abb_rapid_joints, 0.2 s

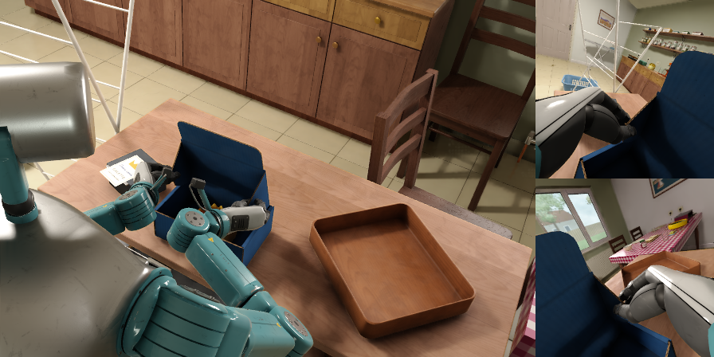R joints 45 18 -65 105 -28 -97 152, 575 -107 931, 86 26 -44, 29 -96 0, 0, tips 17 39 124, 21 54 126, 4 52 124. L joints 30 9 -47 105 -41 -85 137, 575 109 929, 85 -27 -45, -30 -95 0, 0, tips 17 -38 124, 20 -54 126, 5 -51 125. Torso joints 292. Base. Camera -259 -454 1778, 71 27 -65, 42 -90 9
T_ROB_R: MoveAbsJ [45.0,18.5,-65.0,105.0,-28.2,-96.7,152.2], vmax, fine, tool0;
T_ROB_R: g_MoveTo 0.0;
T_ROB_R: Set_thumb [17.0,39.0,123.9];
T_ROB_R: Set_index [21.1,54.0,126.0];
T_ROB_R: Set_middle [4.4,51.6,124.0];
T_ROB_L: MoveAbsJ [30.0,9.4,-46.7,105.3,-41.0,-85.4,136.7], vmax, fine, tool0;
T_ROB_L: g_MoveTo 0.0;
T_ROB_L: Set_thumb [16.8,-38.4,124.5];
T_ROB_L: Set_index [20.1,-53.7,126.1];
T_ROB_L: Set_middle [4.6,-51.2,124.8];
Set_torso [292.2];
Set_base [0.0,0.0,0.0];

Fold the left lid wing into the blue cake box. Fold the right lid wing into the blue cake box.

T_ROB_R: MoveAbsJ [39.1,18.3,-63.7,104.4,-34.4,-92.2,153.6], vmax, fine, tool0;
T_ROB_R: Set_thumb [17.7,53.4,118.5];
T_ROB_R: Set_index [20.0,41.4,121.0];
T_ROB_R: Set_middle [4.5,49.2,122.8];
T_ROB_L: MoveAbsJ [26.8,10.9,-48.4,104.6,-44.3,-82.3,142.1], vmax, fine, tool0;
T_ROB_L: Set_thumb [17.8,-54.4,118.5];
T_ROB_L: Set_index [19.6,-41.4,121.4];
T_ROB_L: Set_middle [4.7,-47.3,123.0];
Set_base [0.1,0.2,0.0];
